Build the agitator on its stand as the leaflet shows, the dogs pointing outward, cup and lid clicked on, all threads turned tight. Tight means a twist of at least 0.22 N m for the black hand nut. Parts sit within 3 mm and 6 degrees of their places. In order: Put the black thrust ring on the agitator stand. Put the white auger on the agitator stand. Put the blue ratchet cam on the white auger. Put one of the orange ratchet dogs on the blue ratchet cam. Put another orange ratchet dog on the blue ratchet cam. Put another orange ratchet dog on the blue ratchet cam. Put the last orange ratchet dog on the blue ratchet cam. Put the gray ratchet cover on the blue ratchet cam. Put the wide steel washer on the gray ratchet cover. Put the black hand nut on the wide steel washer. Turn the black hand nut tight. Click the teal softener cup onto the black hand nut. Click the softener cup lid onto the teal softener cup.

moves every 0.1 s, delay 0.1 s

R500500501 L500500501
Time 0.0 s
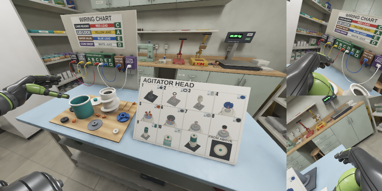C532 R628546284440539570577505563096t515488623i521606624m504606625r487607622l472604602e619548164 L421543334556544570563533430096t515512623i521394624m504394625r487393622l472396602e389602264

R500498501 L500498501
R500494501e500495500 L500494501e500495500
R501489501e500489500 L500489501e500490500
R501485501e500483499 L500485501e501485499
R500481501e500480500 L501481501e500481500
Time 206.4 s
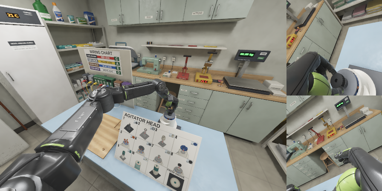C532 R628545283440539570577505563096t515488623i521606624m504606625r487607622l472604602e618547162 L547607371499600501402499482017t517476624i515432626m507456566r490460559l479461553e459560331

hold
L498498499
Lm500499498r500499498l500499499
Lt503481495
Lt502489498i501512497m500500499r500499500
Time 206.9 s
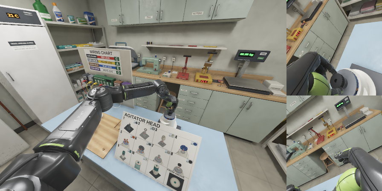C532 R628545283440539570577505563096t515488623i521606624m504606625r487607622l472604602e618547163 L547607371498600502410499457018t514476624i516432626m507455563r490459556l478459551e456556331

Lt500499500i500501500m500501501r500501501l500501501
Lt499502500i500498500
Lt499503500i500496500
Lt500506500i500493500m500500503r500500502l501500501
Li500493500m500500506r500500504l500500503
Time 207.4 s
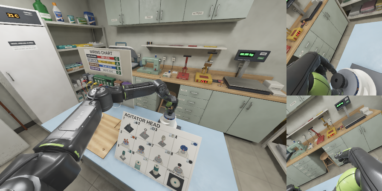C532 R628545284440539570577505563096t515488623i521606624m504606625r487607622l472604602e618547163 L547607372498600502410499457022t514479625i516428626m507456564r491460558l478460552e456556331

Lt501503500i500496500m500500506r500501504l500501503
Lm499500506r500500505
L499499499500494500500i499501500m499500505r500500504l501502503
L499499499500483500500
L499499499500474499500r499500502l501500502
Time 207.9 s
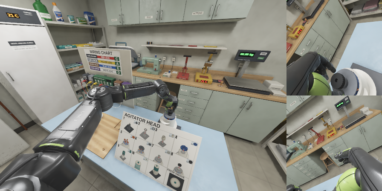C532 R628545283440539570577505563096t515488623i521606624m504606625r487607622l472604602e618547162 L547607372498600501413499451028t515483625i515423626m506456573r491460564l479462557e456556331

L499499499500470499500
L499499499500475499500l500499501
L499499499500487500500l500500501
Ll500500501
Ll500500501
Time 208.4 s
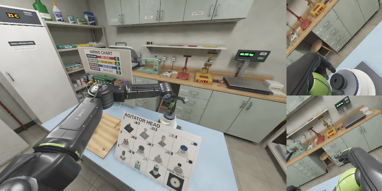C532 R628545283440539570577505563096t515488623i521606624m504606625r487607622l472604602e618547163 L547607372498600501437500422028t515483625i515424626m506456574r490460566l479461559e458552331

hold
Lt500494500i500506500
L498500499
Lt500495500i500507500
Lt500495500i500507500
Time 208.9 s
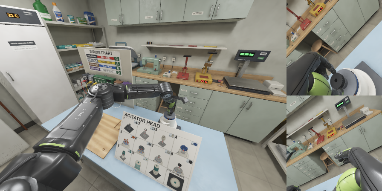C532 R628545283440539570577505563096t515488623i521606624m504606625r487607622l472604602e618547163 L547607372498600501437499422021t515478625i515428626m506456574r490460566l478461559e459552331

L498499500t500495500i500507500
Lt500494499i501508498
L498499500500503500500t501480494i503522492m500500498r500499498l501499498
L498499500500511500500t503466487i506534485m500500497r500500497
L498499499500517500500t504462484i507538482m500500497l501499497e494502500
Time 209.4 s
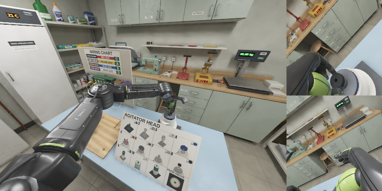C532 R628545283440539570577505563096t515488623i521606624m504606625r487607622l472604602e618547163 L547608372498600501434499425017t516476624i515432625m506456573r490459565l479461558e458552331

L498498499500519499500t503461484m500500497r500500497
L498498499500519500500i507538482m500500497r500500497l500500498
L498498499500519500500m500500497r500500497l500500498
L498498499500519500500m500500497r500500497l500500498
L498498499500518500500
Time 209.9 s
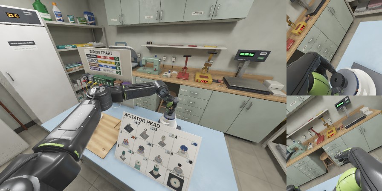C532 R628545283440539570577505563096t515488623i521606624m504606625r487607622l472604602e618547162 L547608371498600501412499452016t516475624i516432625m506456568r490460561l479460555e456555331

L498498499500518500500m500500497r500499497l500499498
L498499499500519500500
L498499499500519500500m500500497r500499498l500499498
L498499499499519500500
L498499499499516500500
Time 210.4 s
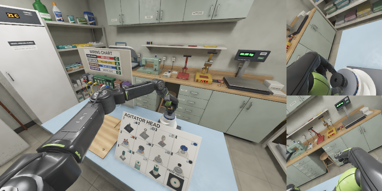C532 R628545283440539570577505563096t515488623i521606624m504606625r487607622l472604602e618547162 L547608371498600501401499484016t515475624i516432625m506456564r490459557l478459552e458560331

L498499499500509500500m500499499r500499499l500499499
Le503496500
hold
hold
hold
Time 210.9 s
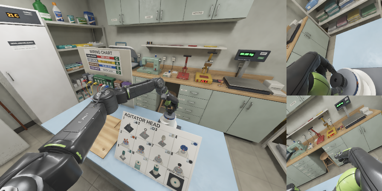C532 R628545283440539570577505563096t515488623i521606624m504606625r487607622l472604602e618547163 L547607371499600501400499495016t514475624i516432625m506455562r490458556l478458551e461560331

Lt503478494i503523493
Lt500498500i500502500
Lt500502500i500498500
Lt500504500i500497500
Lt500509499i500492499m500501502r500501502l500501501
Li500492499m500501507r500501504l500501503
Lt500504500i499496500m500502507l500501504
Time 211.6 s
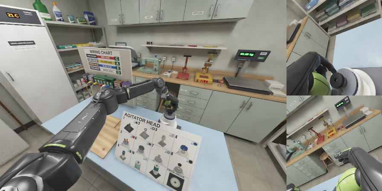C532 R628545283440539570577505563096t515488623i521606624m504606625r487607622l472604602e618547163 L547607372498600501400498495027t514482624i516425625m506456564r490459557l478458551e461560331

Lt501500500i499500500m500501507r500501506l501502506
L499498499500492500500m500500505
L499498500501477500500t501499500i500501500m500499504r500500504l501500502
L498498500501465500500i500501500r500500502l500500502
L498499499500461499500r500500502
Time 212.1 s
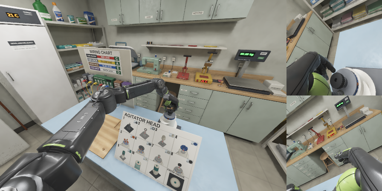C532 R628545283440539570577505563096t515488623i521606624m504606625r487607622l472604602e618547162 L547607372498600501402498480029t515484624i515423625m506457573r490460564l478460558e459558331

L499499499500461499500e500492500
L500499499500459499500e507506500
L500499499501455499500l501500501
L499500499501452500500
L499498499501452500500
